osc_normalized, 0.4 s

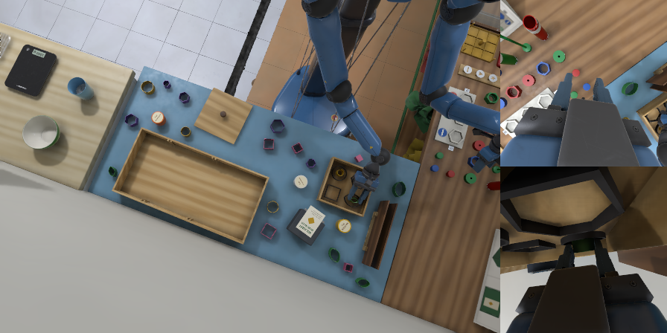R 659 68 38, 75 -25 -61, 31 95 -1, 39. L 521 486 243, 38 21 -90, 44 -90 -2, 41. Base. Camera 739 -398 1371, -15 -1 -99, -5 100 0

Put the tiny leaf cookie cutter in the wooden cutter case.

[0.000, 0.000, 0.000, 0.000, 0.000, 0.000, -0.08, 0.000, 0.000, 0.000, 0.000, 0.000, 0.000, 0.13, 0.000, 0.000, 0.000]
